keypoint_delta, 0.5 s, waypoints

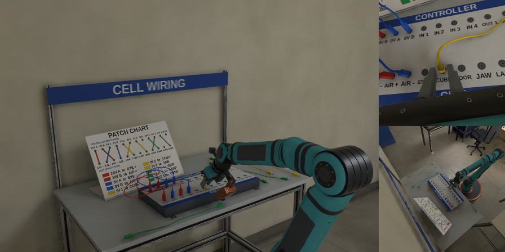R 61 623 1472, -41 77 50, 77 0 63, 23. Camera 694, 0 24 97, 100 2 0

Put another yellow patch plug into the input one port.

R513418513519530445505528458
